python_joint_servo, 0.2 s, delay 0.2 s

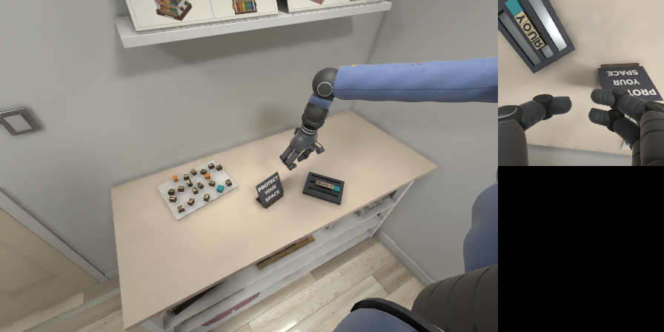R joints 98 64 -111 110 -68 -5 29, 713 -434 162, 14 6 -99, -27 96 2, 24, tips 0 -24 159, 15 23 160, -15 22 160. Torso joints 791. Camera 133 -36 810, 67 -23 -70, -32 -95 0
arm.servo_j([1.718, 1.115, -1.940, 1.921, -1.182, -0.085, 0.509])
arm.gripper.move(0.024)
arm.move_thumb(0.000, -0.024, 0.159)
arm.move_index(0.015, 0.023, 0.160)
arm.move_middle(-0.015, 0.022, 0.160)
torso.move(0.791)

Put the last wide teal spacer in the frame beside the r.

arm.servo_j([1.710, 0.953, -1.905, 1.944, -1.228, -0.139, 1.011])
torso.move(0.790)
